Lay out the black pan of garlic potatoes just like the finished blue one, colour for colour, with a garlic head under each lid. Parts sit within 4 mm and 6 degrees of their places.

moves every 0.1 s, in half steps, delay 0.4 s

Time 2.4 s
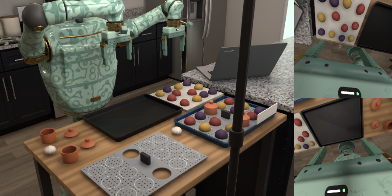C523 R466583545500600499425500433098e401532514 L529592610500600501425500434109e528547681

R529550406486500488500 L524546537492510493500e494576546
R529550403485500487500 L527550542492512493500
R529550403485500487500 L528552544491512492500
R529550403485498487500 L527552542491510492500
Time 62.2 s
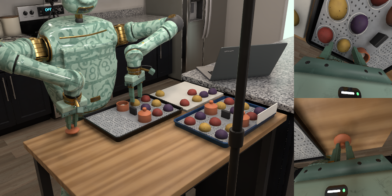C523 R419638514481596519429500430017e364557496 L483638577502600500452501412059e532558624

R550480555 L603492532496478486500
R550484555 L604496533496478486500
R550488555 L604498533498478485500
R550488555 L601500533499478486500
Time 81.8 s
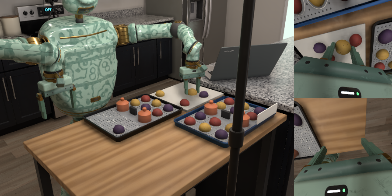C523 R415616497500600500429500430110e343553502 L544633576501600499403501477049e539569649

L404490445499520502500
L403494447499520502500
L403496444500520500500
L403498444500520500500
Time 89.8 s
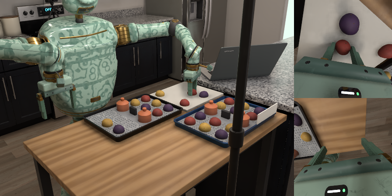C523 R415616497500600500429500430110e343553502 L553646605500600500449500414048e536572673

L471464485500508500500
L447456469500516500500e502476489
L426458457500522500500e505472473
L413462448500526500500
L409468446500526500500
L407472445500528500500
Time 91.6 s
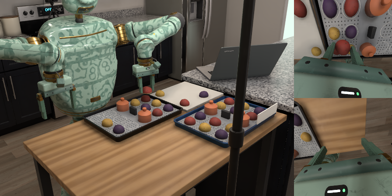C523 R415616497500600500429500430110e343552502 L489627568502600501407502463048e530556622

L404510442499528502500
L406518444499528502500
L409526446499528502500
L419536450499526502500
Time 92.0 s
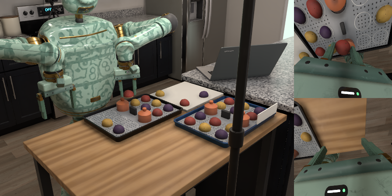C523 R415616497500600500429500430110e343552502 L469627556503600501401503483048e518556602

L433544458499520502500
L456550472497514500500
L475550483497508500500
L491544492
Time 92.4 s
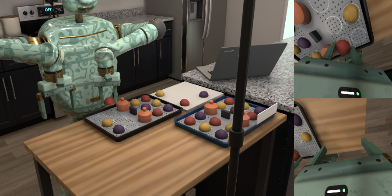C523 R415616497500600500429500430110e343552502 L449632545502600501400502504048e502562586

L500532497
L501516498
hold
hold
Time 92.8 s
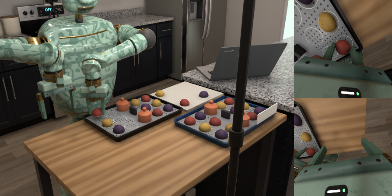C523 R415616497500600500429500430110e343552502 L440643539502600500401502514048e495570582

hold
hold
hold
L502502501
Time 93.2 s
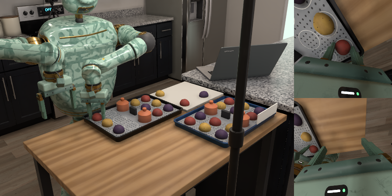C523 R415616497500600500429500430110e343552502 L440645539502600500401502514048e495571582

hold
hold
hold
hold
hold
L502502501500500500507
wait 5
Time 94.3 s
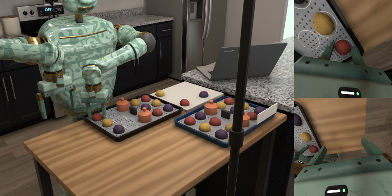C523 R415616497500600500429500430110e343553502 L440646539502600500401502514055e495572582

L500500500500500500490
hold
hold
hold
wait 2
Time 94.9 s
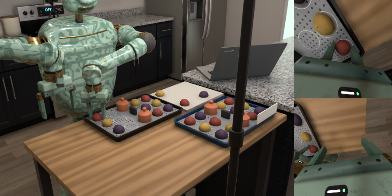C523 R415616497500600500429500430110e343552502 L440646539502600500401502514048e495572582

L497496503
L498492506
hold
L497500503
L497504503
L499504502
hold
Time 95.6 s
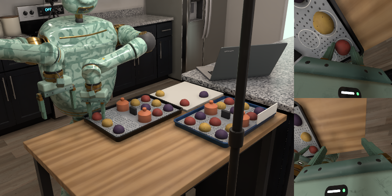C523 R415616497500600500429500430110e343552502 L440645540502600500401502514048e496571582

hold
hold
L500500500500500500507
hold
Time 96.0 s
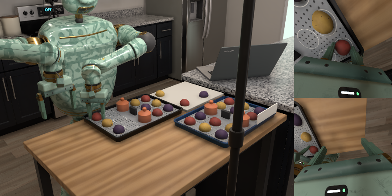C523 R415616497500600500429500430110e343552502 L439646540502600500401502514048e495571582

hold
hold
hold
hold
L505476507500498500500e507490504
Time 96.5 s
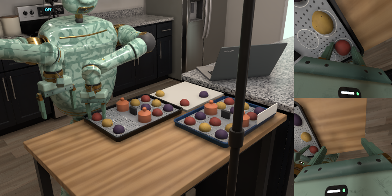C523 R415616497500600500429500430110e343552502 L439646540502600500401502514055e495572582

L512452513500496500500
L530438529500488500500
L550436546500480500500
L565444562500476500500
L575458572501472498500
L580472576501470498500
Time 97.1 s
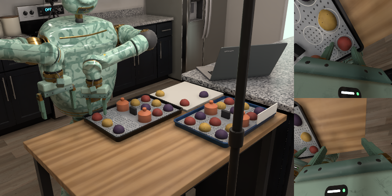C523 R415616497500600500429500430110e343553502 L443638543502600500400502509055e500566584

L581482577502468501500
L583490578502468501500
L583494578503468500500e564490594
L583500578503468500500
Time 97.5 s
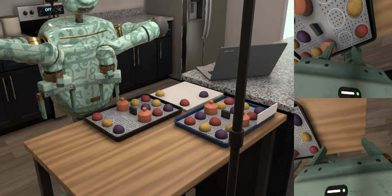C523 R415616497500600500429500430110e343553502 L458628557502600500401502489055e514555598

L584504577501468498500
L584508577501468498500
L583510578500468500500
L583514578500468500500
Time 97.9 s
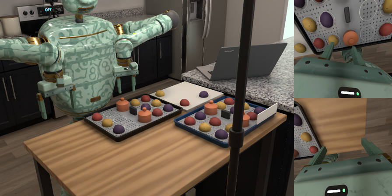C523 R415616497500600500429500430110e343553502 L476627573501600500406501466055e528552619

L581520577501468498500
L580526573503470500500
L574530568503472500500
L557532553501478498500
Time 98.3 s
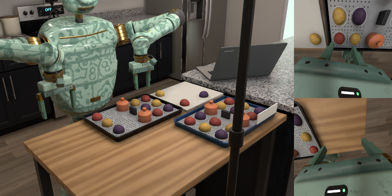C523 R415616497500600500429500430110e343553502 L494629589501600500416500445055e536555645

L538532536501486498500
L518522519501492498500
hold
hold
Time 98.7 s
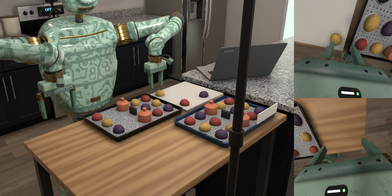C523 R415616497500600500429500430110e343553502 L508634602500600500429500430055e537563667

hold
L500518500
L502538501
L502542501
L500534500
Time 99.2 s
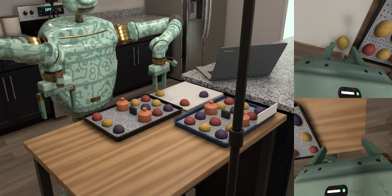C523 R415616497500600500429500430110e343553502 L511637605501600501431501428055e536565670

L499518502
hold
hold
hold
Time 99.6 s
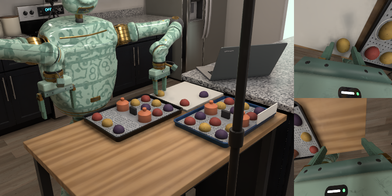C523 R415616497500600500429500430110e343553502 L511644604501600501431501428055e537568668

L500500500499500502487
hold
L499500502500500500500
hold
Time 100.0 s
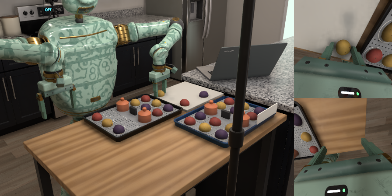C523 R415616497500600500429500430110e343553502 L511646605501600501431501428055e537569668

hold
hold
L495480490
L490460475
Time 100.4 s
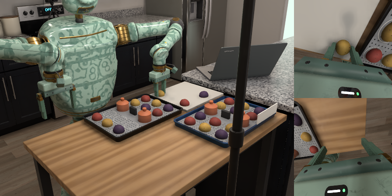C523 R415616497500600500429500430110e343553502 L511646605500600500431500428045e537569669

L480450447500502500500
L471448424500504500500
L464452410500504500500
L460460403500504500500
L460466401499504502500
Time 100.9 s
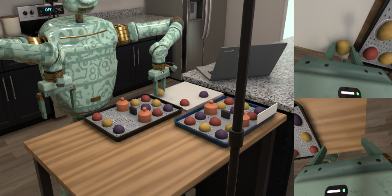C523 R415616497500600500429500430110e343553502 L509641601500600500431501428045e538565662

L460470401499504502500
L461474399497504500500
L459478398497504500500
L459484398497504500500
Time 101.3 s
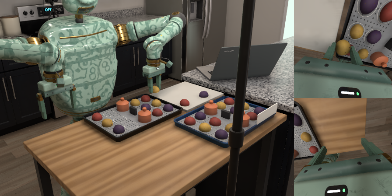C523 R415616497500600500429500430110e343553502 L502631581501600502429502430045e536556639

L461488396498504499500
L461494396498504499500
L459500395497506500500
L461510396
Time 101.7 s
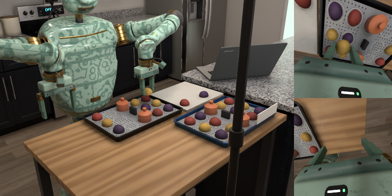C523 R415616497500600500429500430110e343553502 L493626560501600501427501432045e528553617

L464520402497504500500
L471540421
L481560443498502499500
L491566471
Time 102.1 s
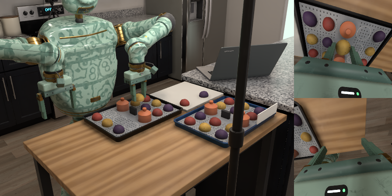C523 R415616497500600500429500430110e343553502 L484625537501600501424502434045e514556598

L499562492
L504550501
L503536503
L502518501
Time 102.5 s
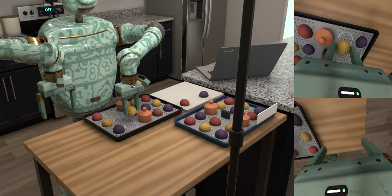C523 R415616497500600500429500430110e343553502 L478635522501600501423502436045e504566587

hold
hold
hold
hold
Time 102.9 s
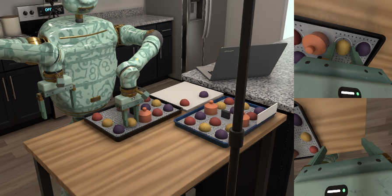C523 R415616497500600500429500430110e343553502 L478644521501600500423501436045e504571587

hold
L502498501
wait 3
L499500502500500500510
L499500502500500500507
hold
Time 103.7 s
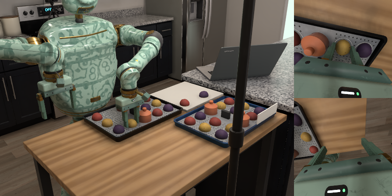C523 R415616497500600500429500430110e343553502 L478644521502600500423501436045e504571587

hold
hold
hold
L500482500500500500503
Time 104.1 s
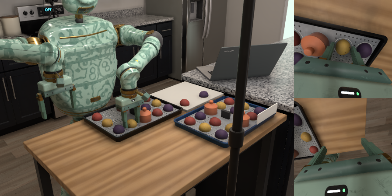C523 R415616497500600500429500430110e343553502 L478645521502600500423501436052e504571587

L497464497498500499500
L485450487494500495500
L468448472490500494500
L455460460487500491500
L450480454485500487500
L459502462486500488500
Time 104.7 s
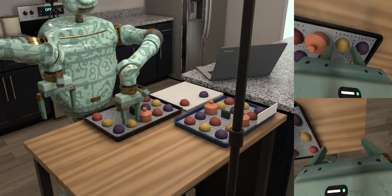C523 R415616497500600500429500430110e343553502 L477638520503600498423501436055e503567586

L473514476491500492500
L488512489
hold
hold
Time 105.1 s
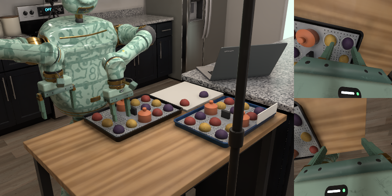C523 R415616497500600500429500430110e343553502 L468634511511599488423501436055e494565582

hold
L499520502
L500540500
L500542500
L500534500
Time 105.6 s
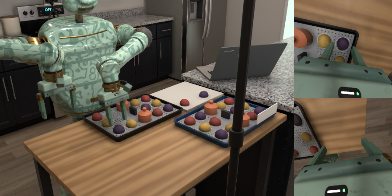C523 R415616497500600500429500430110e343553502 L466635510512598487423501436055e492566581

L500520503
hold
hold
hold
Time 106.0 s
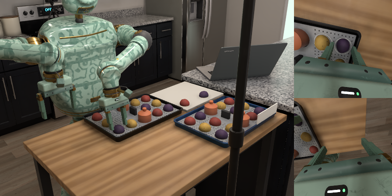C523 R415616497500600500429500430110e343553502 L466643510512598487423501436055e491571580

L499498502499500502486
hold
hold
hold
